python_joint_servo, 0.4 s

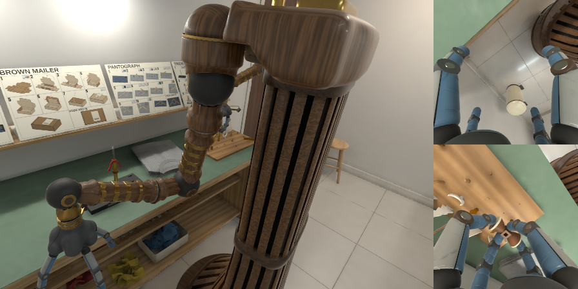R joints 80 97 -124 116 80 -57 -44, 491 -513 160, 0 -1 -100, 17 99 -1, 66, tips 0 -42 179, 17 0 181, 0 43 180, -18 0 181. L joints -46 21 114 123 -20 -113 12, 305 548 68, 0 0 -100, 0 -100 0, 195, tips 0 110 179, 110 0 179, 0 -110 179, -110 0 179. Torso joints 472. Base. Camera -283 774 791, 47 -76 -45, -82 -56 10
right.servo_j([1.403, 1.685, -2.165, 2.016, 1.398, -0.991, -0.766])
right.gripper.move(0.066)
right.move_thumb(0.000, -0.042, 0.179)
right.move_index(0.017, 0.000, 0.181)
right.move_middle(0.000, 0.043, 0.180)
right.move_ring(-0.018, 0.000, 0.181)
left.servo_j([-0.802, 0.361, 1.992, 2.148, -0.358, -1.969, 0.211])
left.gripper.move(0.195)
left.move_thumb(0.000, 0.110, 0.179)
left.move_index(0.110, 0.000, 0.179)
left.move_middle(0.000, -0.110, 0.179)
left.move_ring(-0.110, 0.000, 0.179)
torso.move(0.472)
base.move(0.000, 0.000, 0.000)

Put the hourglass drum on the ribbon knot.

right.servo_j([1.291, 1.698, -2.105, 2.143, 1.372, -1.052, -0.535])
right.gripper.move(0.051)
right.move_thumb(0.000, -0.037, 0.177)
right.move_index(0.014, -0.001, 0.180)
right.move_middle(0.000, 0.036, 0.178)
right.move_ring(-0.015, -0.001, 0.180)
left.servo_j([-0.799, 0.359, 1.986, 2.152, -0.357, -1.976, 0.212])
torso.move(0.470)
